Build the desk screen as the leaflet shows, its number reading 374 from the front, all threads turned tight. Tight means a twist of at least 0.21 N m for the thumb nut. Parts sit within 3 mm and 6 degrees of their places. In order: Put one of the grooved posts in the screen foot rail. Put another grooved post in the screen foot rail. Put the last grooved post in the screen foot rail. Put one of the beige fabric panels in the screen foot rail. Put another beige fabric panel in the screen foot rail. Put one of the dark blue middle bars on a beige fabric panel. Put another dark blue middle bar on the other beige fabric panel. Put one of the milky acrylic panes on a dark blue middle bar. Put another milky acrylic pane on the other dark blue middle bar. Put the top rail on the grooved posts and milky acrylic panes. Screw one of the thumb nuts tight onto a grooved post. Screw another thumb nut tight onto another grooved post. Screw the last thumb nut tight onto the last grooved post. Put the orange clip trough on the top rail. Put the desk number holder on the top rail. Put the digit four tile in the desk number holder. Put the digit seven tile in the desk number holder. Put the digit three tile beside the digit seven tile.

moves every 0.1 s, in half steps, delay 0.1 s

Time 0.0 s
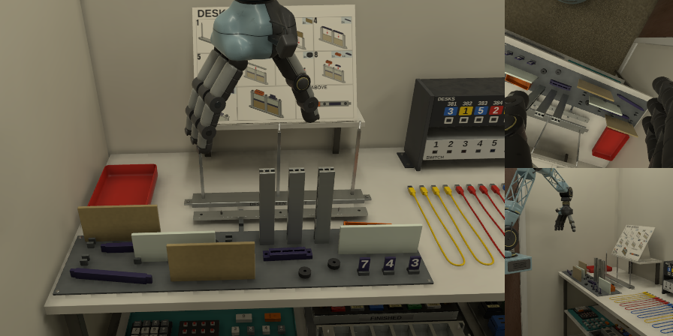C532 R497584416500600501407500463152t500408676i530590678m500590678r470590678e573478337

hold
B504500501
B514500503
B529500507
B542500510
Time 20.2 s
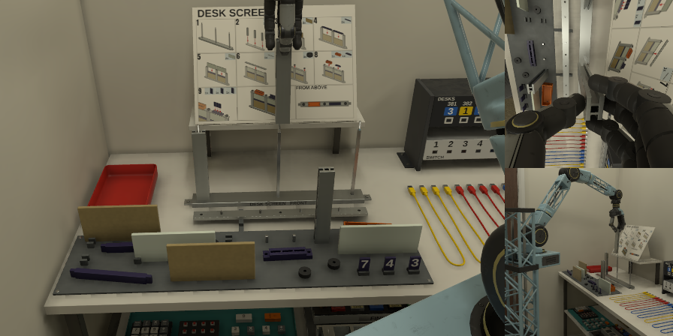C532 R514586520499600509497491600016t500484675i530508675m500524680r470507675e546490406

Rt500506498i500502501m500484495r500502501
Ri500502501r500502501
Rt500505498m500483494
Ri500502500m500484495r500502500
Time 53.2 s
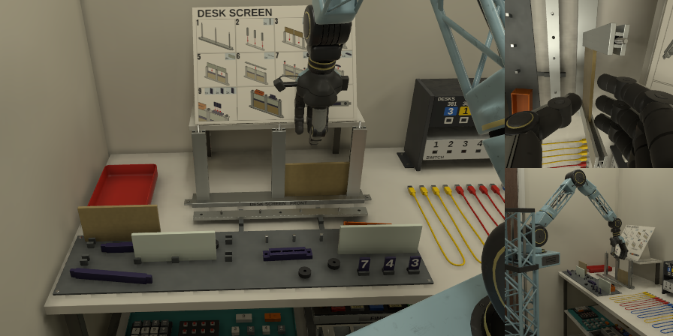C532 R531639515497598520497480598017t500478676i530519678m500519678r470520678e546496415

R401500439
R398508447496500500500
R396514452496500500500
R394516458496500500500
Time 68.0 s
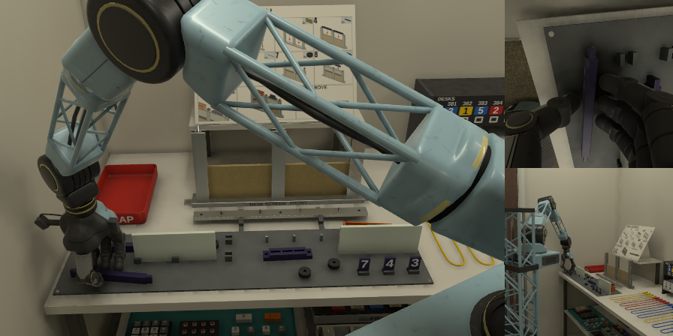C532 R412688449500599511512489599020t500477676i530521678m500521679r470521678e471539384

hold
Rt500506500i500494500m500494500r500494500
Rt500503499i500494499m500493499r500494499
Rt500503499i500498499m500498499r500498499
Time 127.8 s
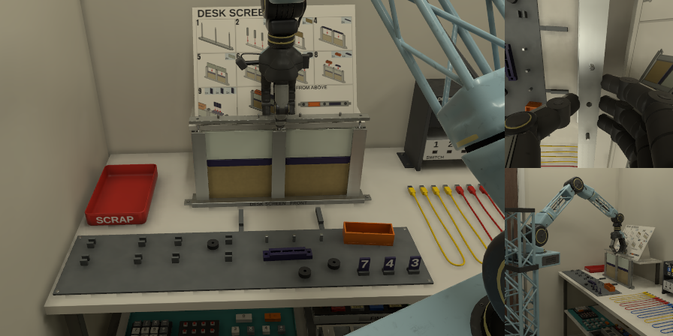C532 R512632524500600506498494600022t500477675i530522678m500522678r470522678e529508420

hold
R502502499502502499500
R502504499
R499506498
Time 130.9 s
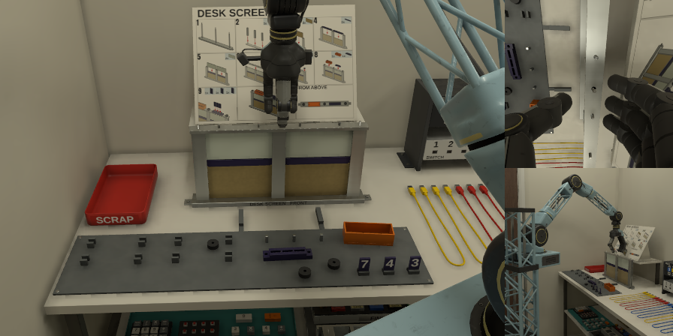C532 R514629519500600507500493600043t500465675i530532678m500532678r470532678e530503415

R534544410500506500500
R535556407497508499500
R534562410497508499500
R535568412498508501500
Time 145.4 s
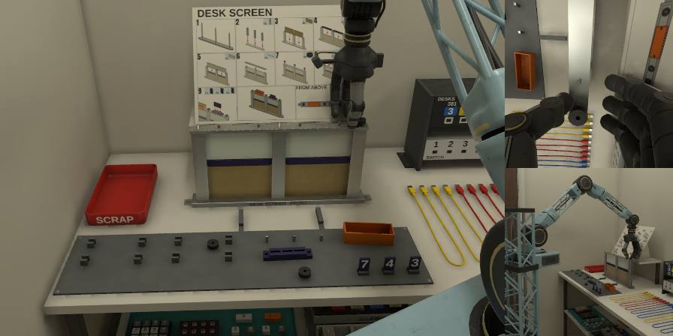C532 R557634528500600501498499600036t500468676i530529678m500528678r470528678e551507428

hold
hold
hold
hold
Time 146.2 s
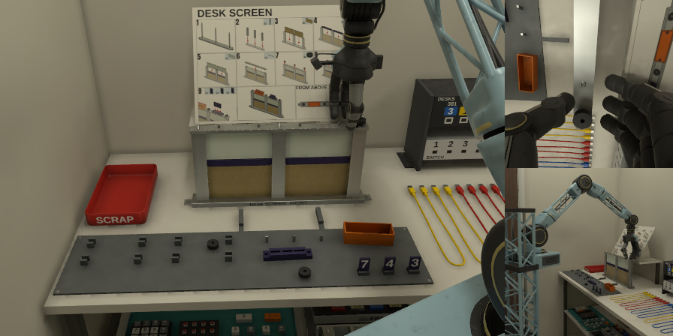C532 R554635525499600501498499600036t500469676i530529678m500529678r470528678e550506427

R574498484
R617502501
R611500506r500492498e543504515
R549500525m500493499r500498500
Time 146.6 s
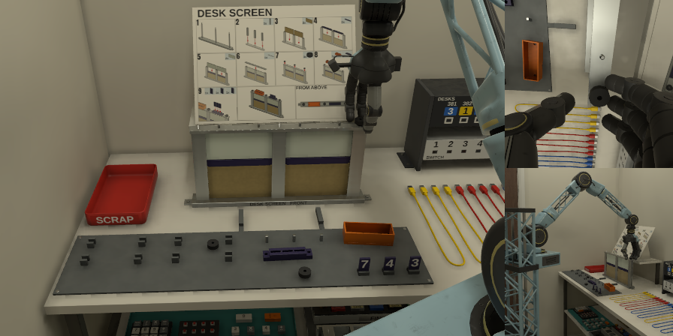C532 R568634521499600502497498600039t500469676i530532679m500532678r470530678e555502424

R483502548i500493498
R424502542i500496499m500499500
R401500513
R408498471t500502499
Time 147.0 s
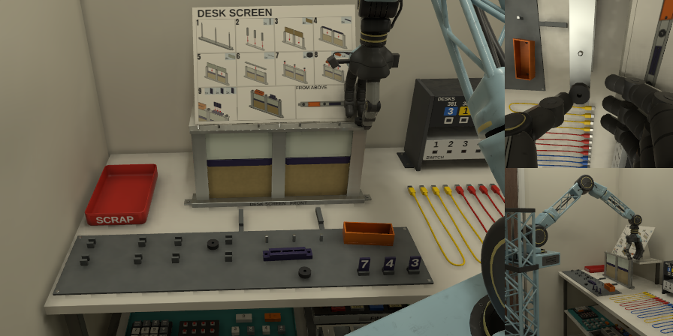C532 R563634528500600500498500600040t500465677i530528678m500528678r470529678e555507428

R436500451t500506498
R513500458t500502499i500501500
R579498482500500500500
R617502499
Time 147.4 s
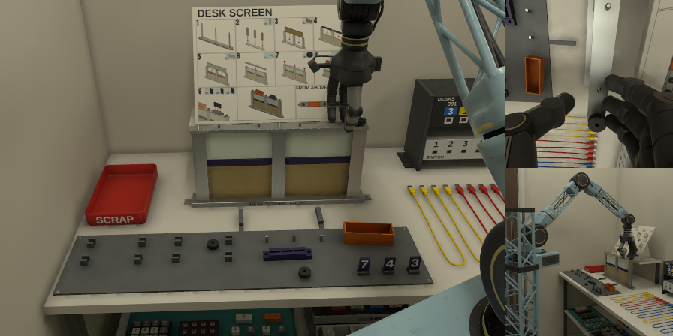C532 R559634521500600502497498600036t500469676i530529678m500529678r470534680e551502423

R611500506r500493498
R556500526m500492498r500498499
R488500548i500493499m500497500
R424502540m500499500
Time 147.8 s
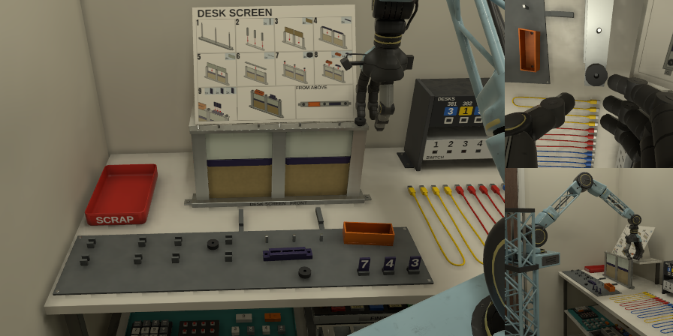C532 R571634525499600501498499600036t500469676i530531678m500529678r470528678e558503426

R408502514i500498500
R451498492502492499500
R500498485502482499500t500506499
R530500483503474501500t500502500
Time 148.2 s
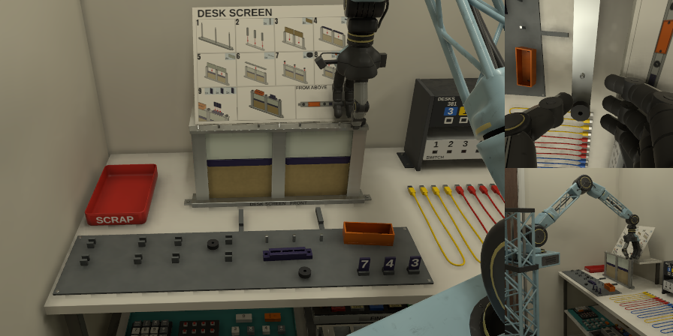C532 R559634527501600501494499600037t500468676i530528678m500528678r470528678e552507428

R523498488503470503500
R508500492503468503500
R503500497503468503500
R505498496505468502500
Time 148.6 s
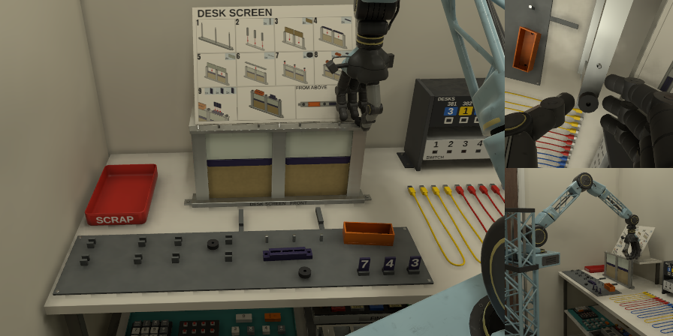C532 R563634525499600504469496595036t500469676i530528678m500528678r470528678e558503425

R503500497505468502500
R501500497504468500500
R501500497504470500500e511492495
R501498497503482501500
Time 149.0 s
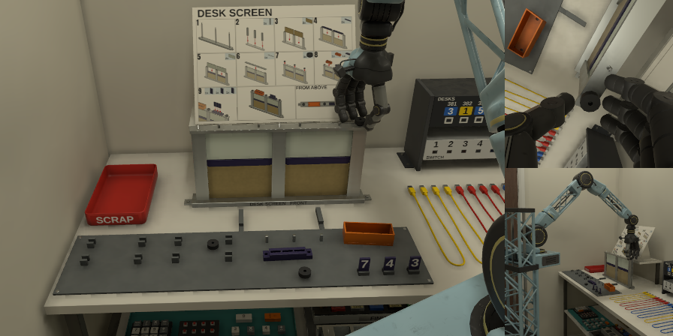C532 R563634524497600506451493587036t500469676i530528678m500528678r470528678e561501424

hold
R500500500
R500500500500500500500
R500500500t500502500i500498500m500498500r500499500
Rt500505500i500495500m500495500r500496500
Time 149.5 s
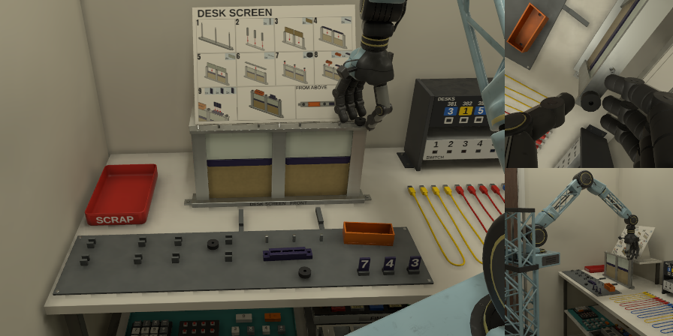C532 R563634524496600507446492584036t500469676i530528678m500528678r470528678e562500424

Rt500505500i500495500
Rt500505500i500495500m500495500r500496500
Rt500505500i500495500m500501500r500496500
Rt500505500i500495500m500501500r500496500
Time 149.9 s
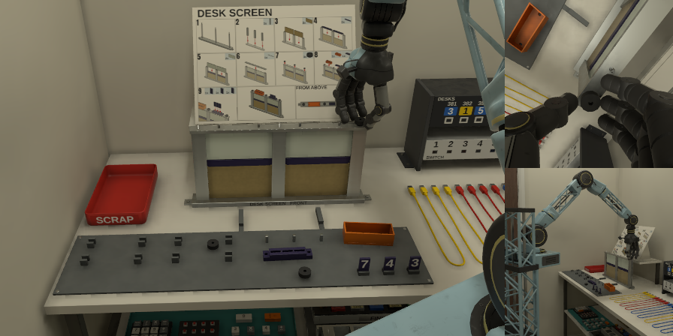C532 R563634524496600507446492584027t500474676i530523678m500525679r470524678e562500424

Rt500505500i500495500r500496500
Rt500505500i500495500r500496500
Rt500500499i500495500r500496500
Rt500499500i500495500r500496500
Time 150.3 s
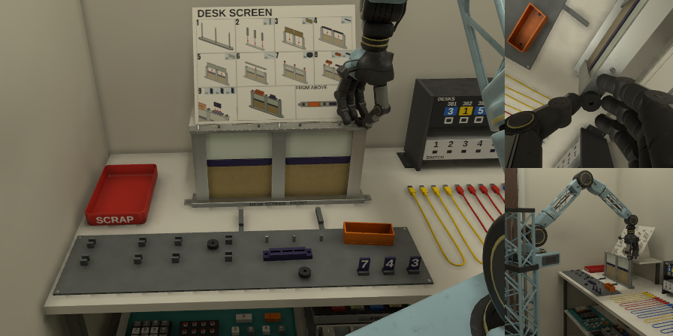C532 R563634524496600507446492584025t500478676i530517678m500527679r470520678e562500424

Ri500495500r500496500
Ri500495500r500496500
Ri500495500r500496500
Ri500495500r500496500
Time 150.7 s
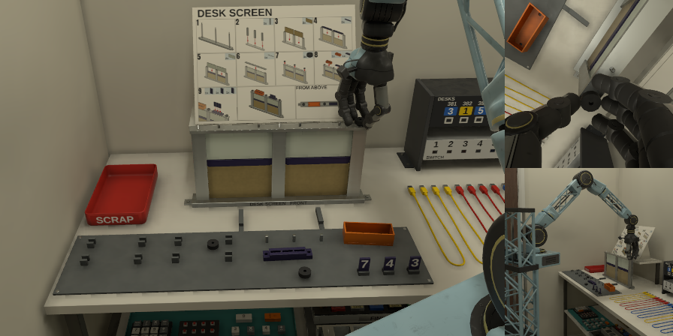C532 R563634524496600507446492584026t500477676i530511678m500527679r470515678e562500424

Ri500496500r500496500
Rr500495500
Rr500495500
Rt500501500m500499500r500499500
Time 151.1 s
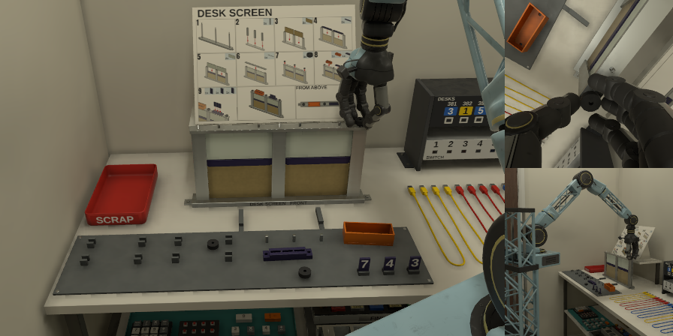C532 R563634524496600507446492584026t500477676i530507678m500527679r470510678e562500424

Rt500511496i500494497m500493498r500496498
Rt500522491i500489495m500487496r500492496
Rt500529485i500485492m500483494r500487493
R498498501500504500500t500527487i500489495m500483494r500490495
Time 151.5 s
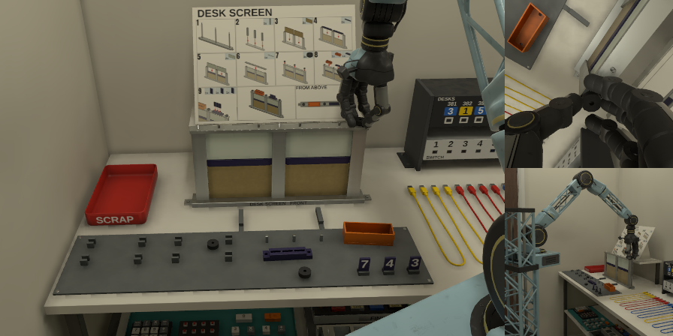C532 R564634524497600507446492584021t500481675i530500675m500526678r470504675e562501424

R498498501500510500500i500493497m500480494r500493497
R496498502500518500500m500479493
R496498502500524500500t500523489m500478493
R496498502500530500500m500477493
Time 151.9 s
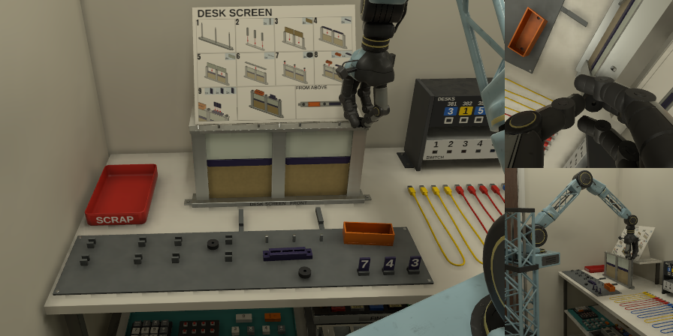C532 R564635523497600507454492588020t500484674i530491671m500528678r470496671e561500424

R496498502500534500500
R496498502500528500500
R496500502500520500500
R497500503500516500500
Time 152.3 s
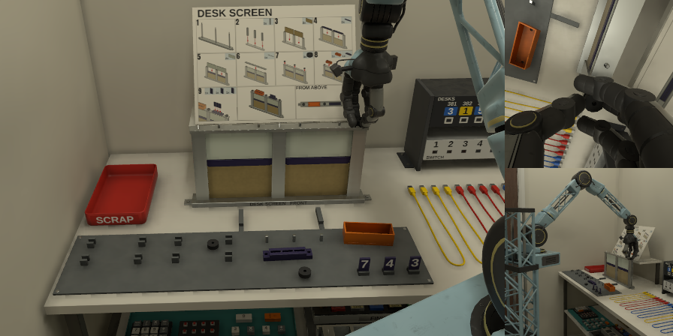C532 R563634523498600507471492596021t500484674i530491671m500528679r470495671e558500423

R497500503500514500500
R497500503500514500500m500476492
R497500503500514500500
R497500503500514500500
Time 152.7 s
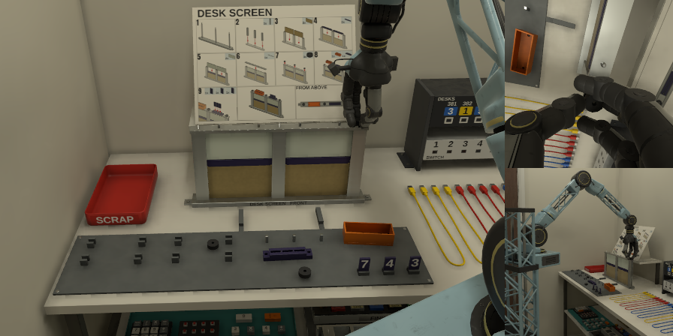C532 R563635523498600508480492598021t500484674i530491671m500528679r470495671e557500423

R497500503500514500500
R497500503500514500500
R497500503500514500500
R497500503500514500500
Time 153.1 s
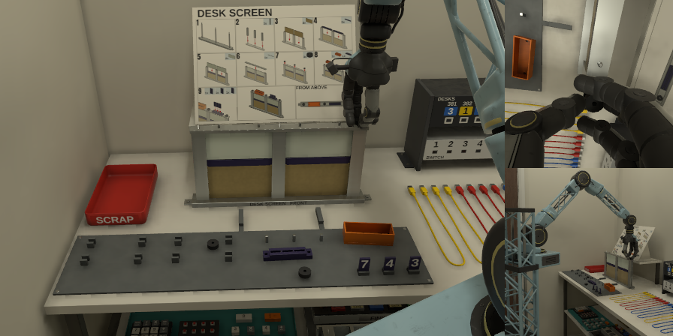C532 R563635523499600508489492599021t500484674i530491671m500528679r470495671e555500423

R497500503500514500500
R497500503500514500500
R497500503500514500500
R497500503500514500500
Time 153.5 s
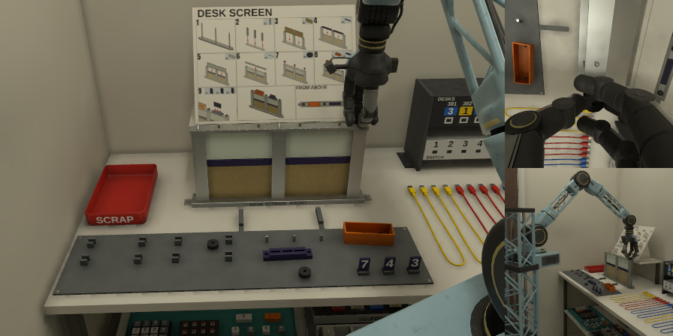C532 R563635523500600508497491600021t500484674i530491671m500529679r470495671e554501422

R498500505500514500500m500474491
R500500504499514498500
R502500504499516498500
R502500504500524500500
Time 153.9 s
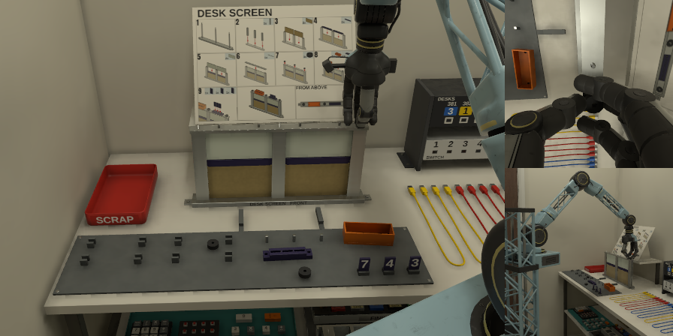C532 R562634523501600508506492599020t500485674i530491671m500529679r470495671e552501422

R502500504500532500500
R502502504500538500500t500521490i500499500
R500502504500538500500
R500500504500538500500
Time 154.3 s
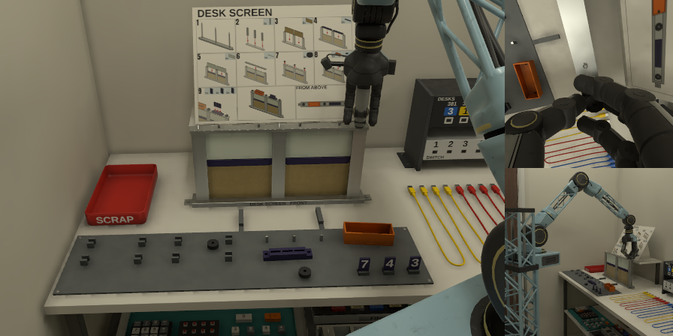C532 R562634523502600508530492595020t500485674i530490671m500529679r470495671e548502422

R498500505500538500500
R498500505500538500500
R500500506500536500500
R500500506500530500500
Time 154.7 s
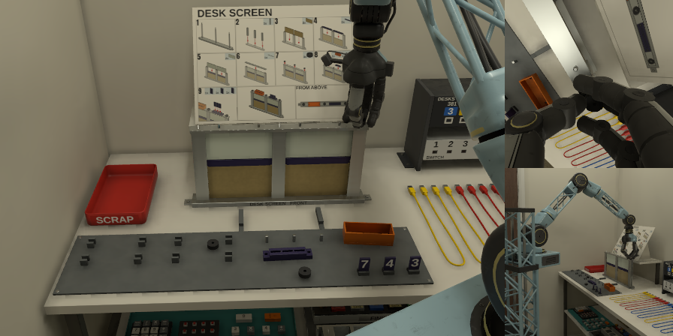C532 R562634523503600507551492586020t500485674i530490671m500529679r470495671e544503422

R502500504500520500500
R502502504500516500500
R500502504500514500500
R500500500500496500500
